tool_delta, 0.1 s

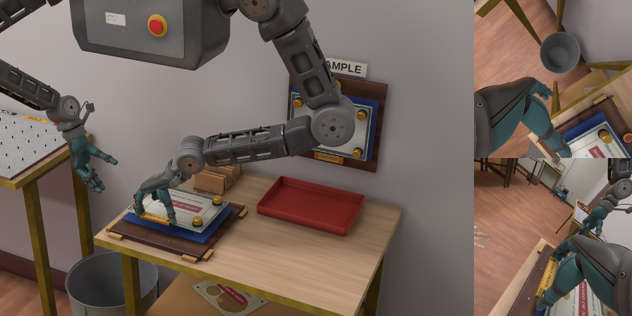R -199 939 1428, 0 100 0, -90 0 43, 85, tips 15 -5 125, 24 95 126, 6 95 126, -10 42 56. L -361 931 1619, 78 50 -37, 45 -87 -21, 96, tips 15 12 123, 24 -106 124, 6 -106 125, -10 -41 66. Base. Camera 1025, 1 47 88, 100 -1 0

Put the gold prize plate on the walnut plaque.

R501499507500500500485t500510502i500497500m500494500r500500500 L500500500t500500500i500500501m500500500r500500500 B500500500
